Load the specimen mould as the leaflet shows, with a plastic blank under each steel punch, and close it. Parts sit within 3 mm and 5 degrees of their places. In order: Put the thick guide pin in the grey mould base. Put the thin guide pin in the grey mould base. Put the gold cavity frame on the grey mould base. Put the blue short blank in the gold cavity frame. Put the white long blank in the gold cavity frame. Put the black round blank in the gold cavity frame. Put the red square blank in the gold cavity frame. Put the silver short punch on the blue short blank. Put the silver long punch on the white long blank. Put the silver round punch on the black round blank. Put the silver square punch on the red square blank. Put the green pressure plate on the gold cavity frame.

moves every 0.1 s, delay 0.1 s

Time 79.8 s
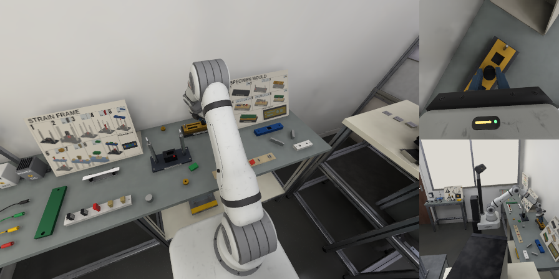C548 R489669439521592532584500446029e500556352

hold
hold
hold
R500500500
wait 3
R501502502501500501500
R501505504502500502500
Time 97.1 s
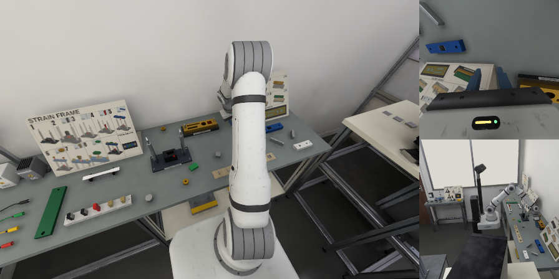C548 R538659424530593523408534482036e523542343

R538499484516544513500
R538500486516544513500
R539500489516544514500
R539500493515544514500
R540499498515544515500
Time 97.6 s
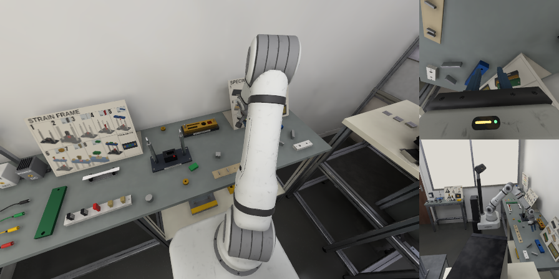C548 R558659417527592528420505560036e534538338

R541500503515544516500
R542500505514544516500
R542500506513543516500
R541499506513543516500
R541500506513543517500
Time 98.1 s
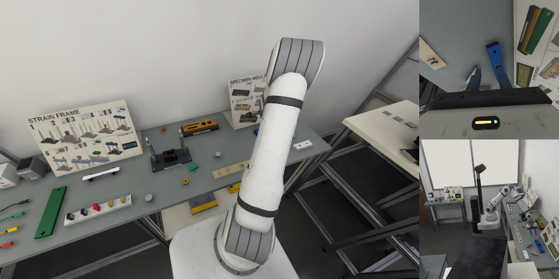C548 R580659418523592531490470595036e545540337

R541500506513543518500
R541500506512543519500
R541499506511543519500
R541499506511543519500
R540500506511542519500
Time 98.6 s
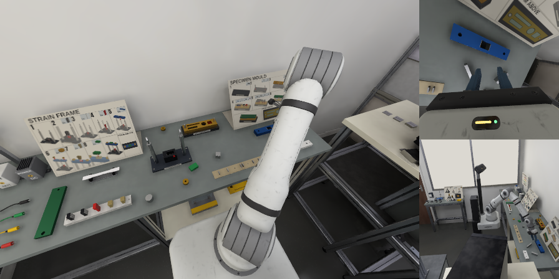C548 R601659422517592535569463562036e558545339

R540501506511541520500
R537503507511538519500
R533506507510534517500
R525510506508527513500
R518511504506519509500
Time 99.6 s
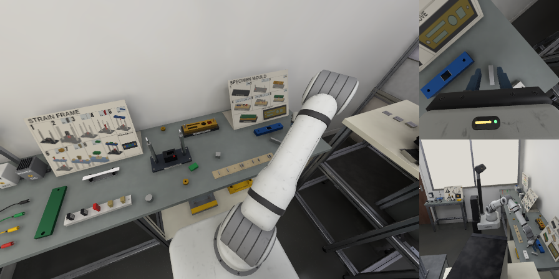C548 R626666427511589545597500475036e575559341

hold
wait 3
R500503499500500500497
R500506499
R500511497
R501515496
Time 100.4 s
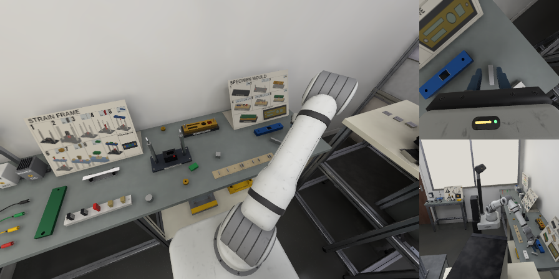C548 R626668427511589545597500475033e575559341

R501518496
R501519497
R500517498
R500513499
R500508500
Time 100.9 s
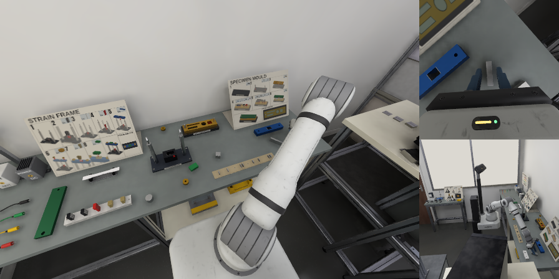C548 R627676425511589545597500475033e577563343

R500505500
R500502500
hold
hold
R500500500500500500467
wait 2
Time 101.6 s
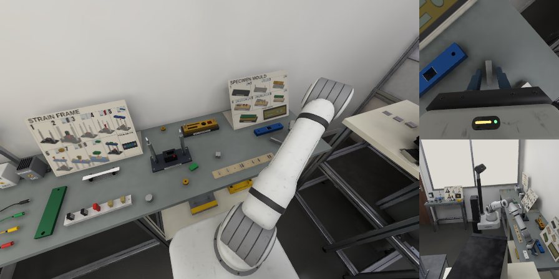C548 R627679425511589545597500475033e578565344

hold
hold
hold
R500499500
R500497500
R500494500
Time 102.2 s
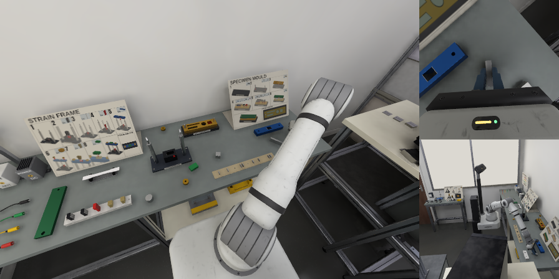C548 R627679425511589545597500475014e578565344

R500486500
R499478500
R496470500500499500500
R491466500500497500500
R481468501500493500500
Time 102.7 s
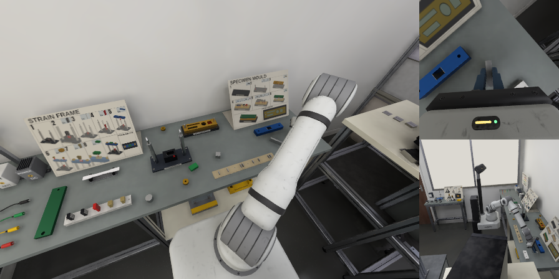C548 R626670425511589545597500476014e576560341

R470473502500488500500
R457481504500483500500
R446488504500479500500
R438494504500476500500
R434496504500474501500
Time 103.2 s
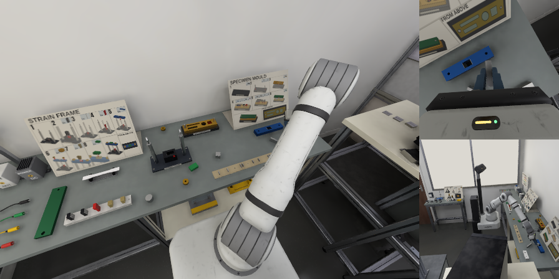C548 R608658426501589546600499499014e567550338

R433498504500473501500
R433498504500473501500
R433498503500473501500
R433498502500473501500
R433497503500473500500
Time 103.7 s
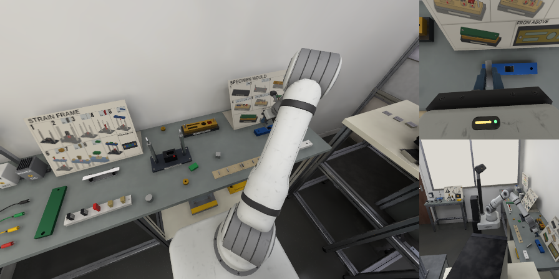C548 R574657428479589541589500545014e555545340

R433498503500473500500
R433498502500473501500
R434498502500474501500
R434498502500474501500
R434498502500473501500
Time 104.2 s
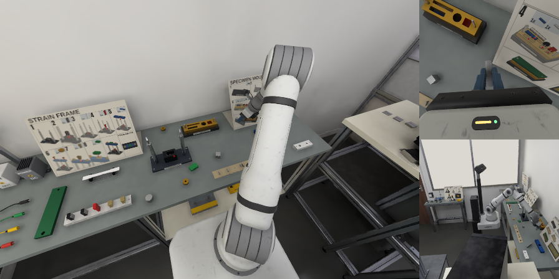C548 R539656429463589527558500581014e543545344

R435498502500473501500
R436498502500474500500
R436498501500474500500
R436498501500474501500
R437498502500474501500
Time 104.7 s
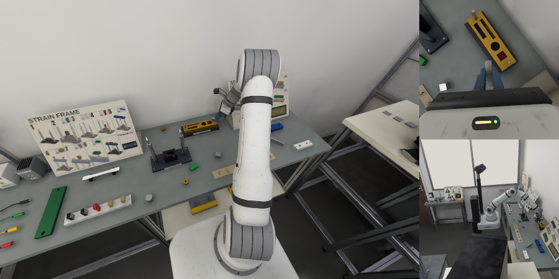C548 R505656429455589507514500599014e528549350

R441499502500475501500
R449503501500479500500
R459508501500483501500
R472513501500488501500
R483517500500493501500
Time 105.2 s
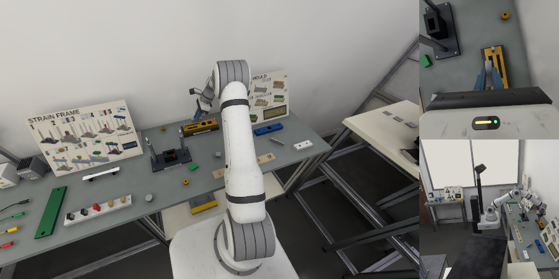C548 R476657429456589488474500596014e514559357

R492517500500497500500
R498516500
R500512500
R501507499
hold
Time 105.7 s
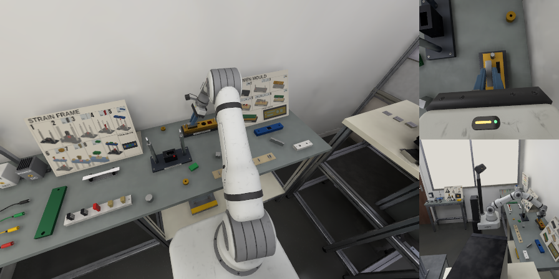C548 R472666430456589484467501594014e511565361

hold
hold
R500500500
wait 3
R500500500501500501500
R500502500501500502500
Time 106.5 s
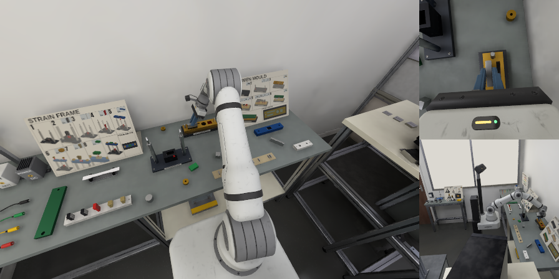C548 R472667430456589485467500595014e510566361

R500503500
R500504500500500501500
R500503500
R500503499
R500503499
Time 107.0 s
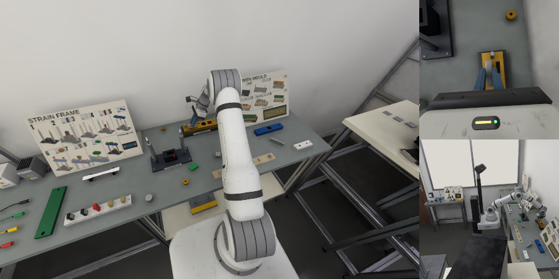C548 R472668430455588485467499594014e511566361

R500504499
R500505500
R500506500
R500505500
R500504500
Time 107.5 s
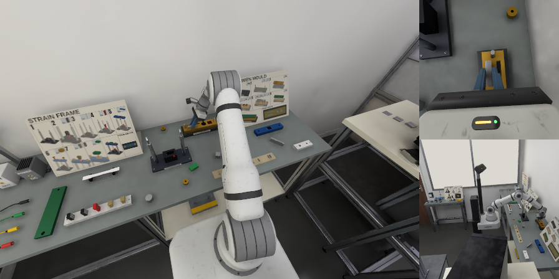C548 R471671430455588485467499594014e511568362

hold
hold
R500501500500500500516
hold
hold
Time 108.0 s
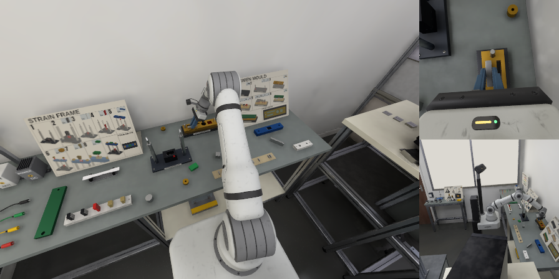C548 R471672430455588485467499594014e511569363

hold
hold
hold
R501499499
R501496499
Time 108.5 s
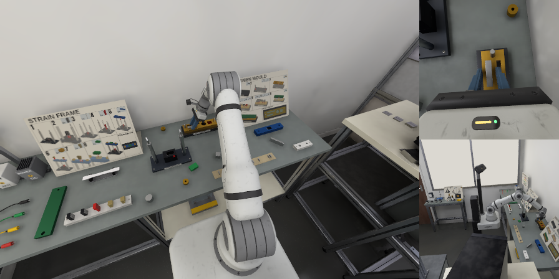C548 R471673430455588485467499594030e511569363

R501493500
R502486500501499500500
R505480500504498500500
R514477499510495500500
R524478498515491499500
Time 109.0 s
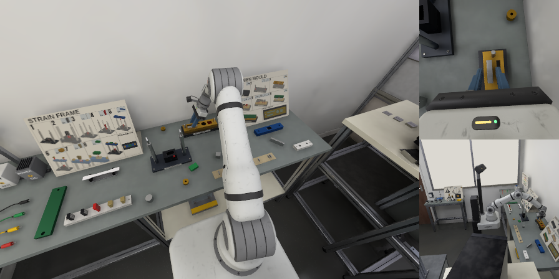C548 R473666430455588488465495594030e511565361

R537482498522486496500
R547488497528482493500
R556494495531478489500
R562497494532475485500
R565499494528473479500
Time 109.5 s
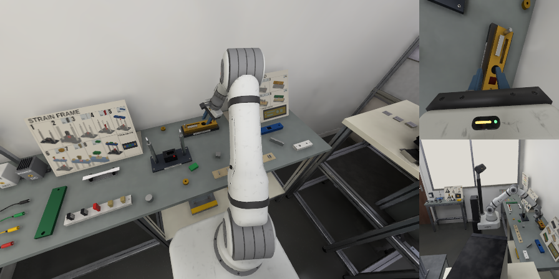C548 R496660428465592517437463568030e520548349

R566500493524474473500
R564500493517474470500
R562500492511475468500
R556500493504478470500
R550500493499481473500
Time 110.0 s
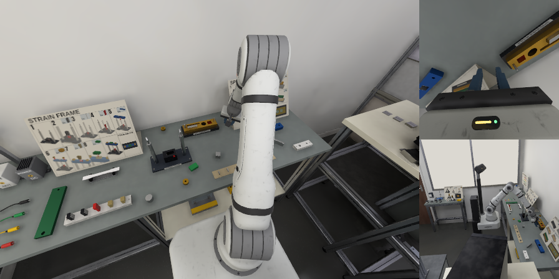C548 R529659425496592539403487519030e528538339

R549500493495482474500
R555501490489479473500
R563500488482476472500
R567500486475474475500
R567499485471473479500
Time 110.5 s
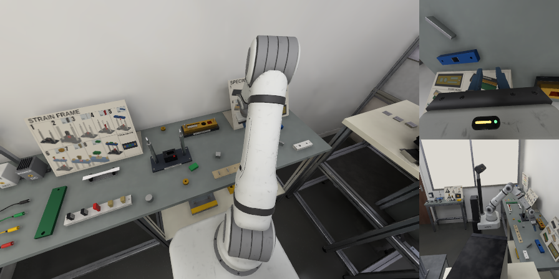C548 R557660420526593527408532478030e533539339

R566500484467473487500
R564501484466474493500
R557505485468477498500
R547508487471480500500
R535510491478485502500
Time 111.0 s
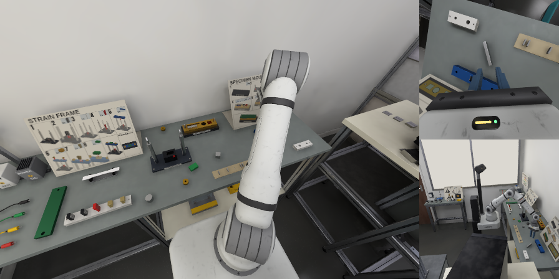C548 R589661412537592490436518425030e545548347

R524512494484490502500
R513511496491495501500
R506509498
hold
R500502500500500500500
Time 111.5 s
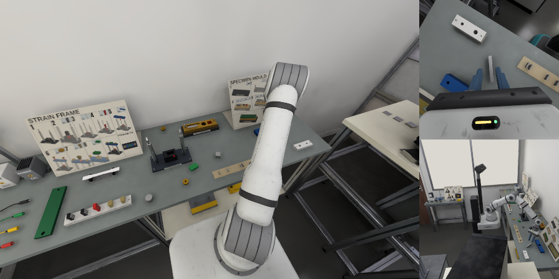C548 R598666410537590476446500416030e552558353

hold
hold
hold
R500502499
R500506499
R500511498
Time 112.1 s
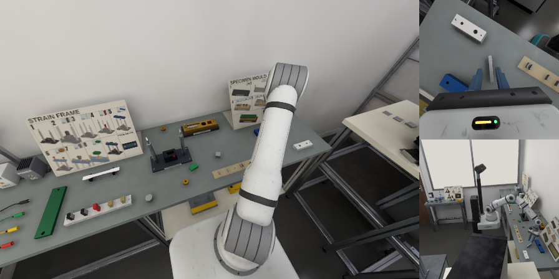C548 R598667410537590476446500416030e552559353

R500515497
R499518497
R499519498
R500517499
R500513500
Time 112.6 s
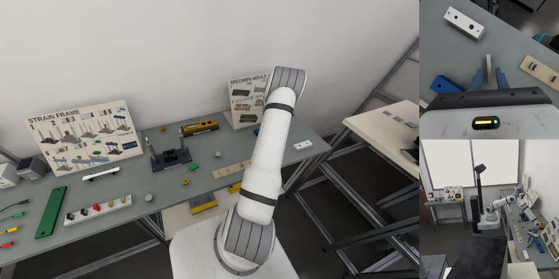C548 R597675409537590476446500416030e553562356

R500508500501499500500
R500505500
R500502500500500500500
hold
R500500500
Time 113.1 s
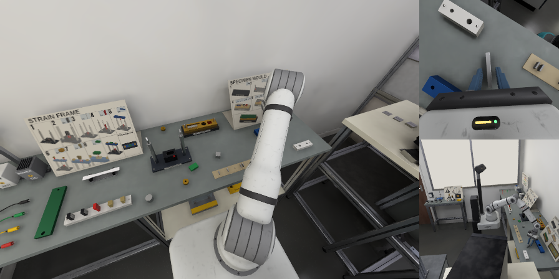C548 R598679409537590477447500415030e553565357

hold
R500499499500500500470
hold
hold
hold
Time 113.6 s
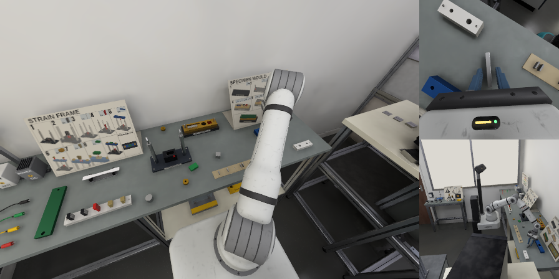C548 R598679409537590477447500415029e553565357

hold
hold
hold
R500498500
R500494500
R500486500
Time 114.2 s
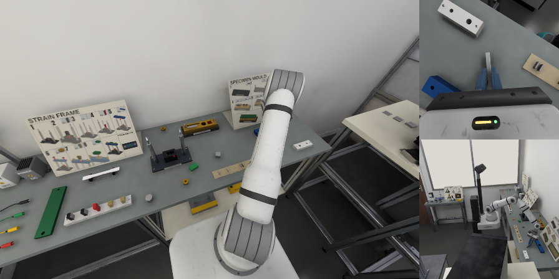C548 R597679409537590477447500415010e553565357

R500478500
R497470501500499500500
R492465502500498500500
R481467504500496500500
R471472507500494500500
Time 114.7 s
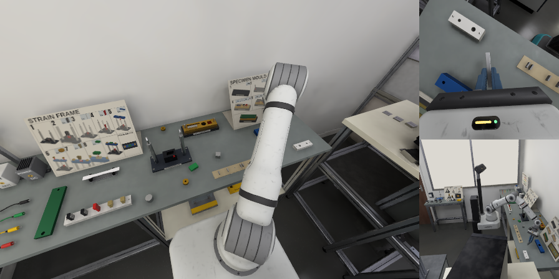C548 R596667409537590478448500415010e551558353

R458481510500492500500
R449488512500490500500
R441494513499488500500
R438497515500487500500
R436499515500487500500
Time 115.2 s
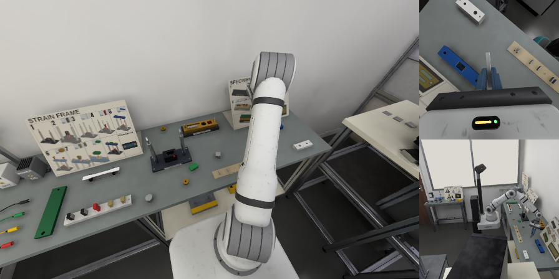C548 R574658414541590484462500407010e537550350

R437498515500487500500
R437497515500487500500
R436497515500487501500
R436498515500487501500
R436498515500487500500
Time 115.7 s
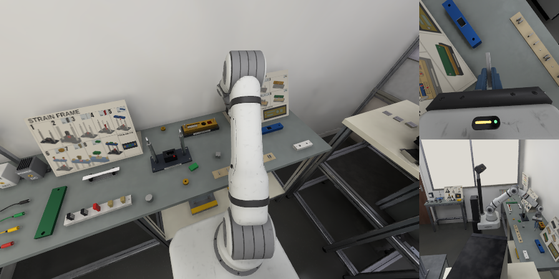C548 R540657422544590493485500401010e520550351

R436498515500486500500
R436498515500486500500
R437498515500487500500
R437498515500487501500
R437498515500487501500
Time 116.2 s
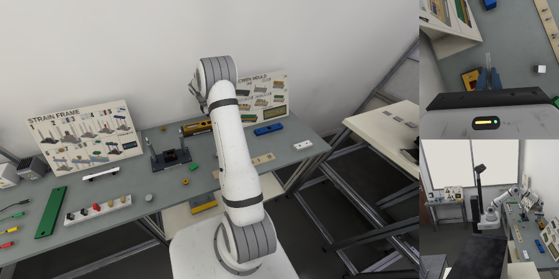C548 R507656429544590504509500400010e503554351

R439499514500487500500
R447503512500489500500
R457508510501491500500
R471513507501494501500
R481516504500496501500
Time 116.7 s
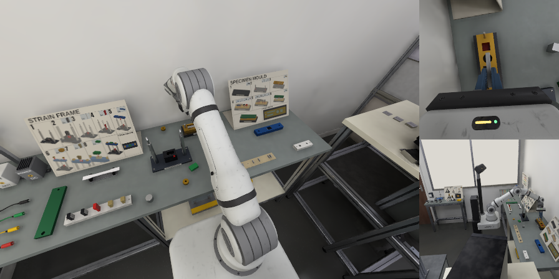C548 R478657435542590513529500404010e489564353

R491517502500498500500
R497516500
R500511499
R501507499
R500503500
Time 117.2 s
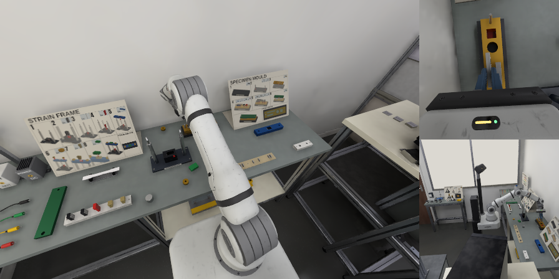C548 R472666436541590514533500406010e485569355

hold
R500499500
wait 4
R500500499
R499502499501500500500
R499503499
